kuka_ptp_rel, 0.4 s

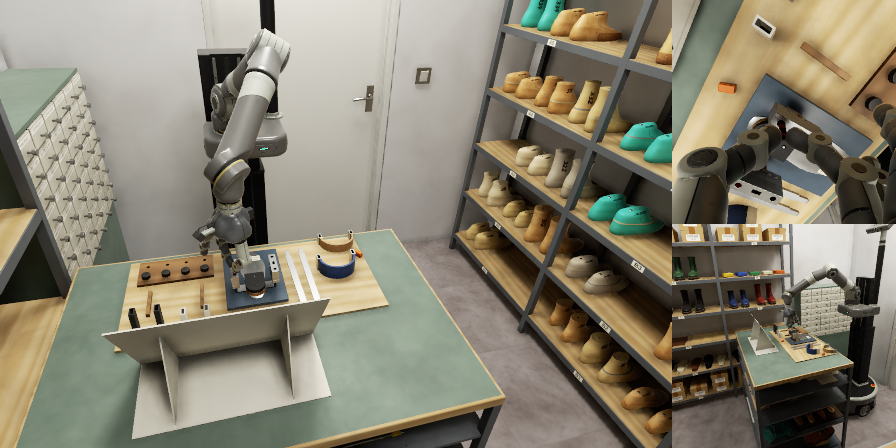R joints -22 52 -41 86 14 69 104, 665 -64 140, -6 -4 -100, -87 -49 7, 3, tips 0 -14 175, 30 94 176, 0 12 177, -30 95 176. Torso joints 862. Base. Camera 1594 -71 858, -80 25 -55, 27 96 4

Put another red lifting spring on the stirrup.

PTP_REL {A1 0.42, A2 1.37, A3 0.49, A4 -0.66, A5 0.42, A6 -0.23, A7 0.11}
GRIP(0.0)
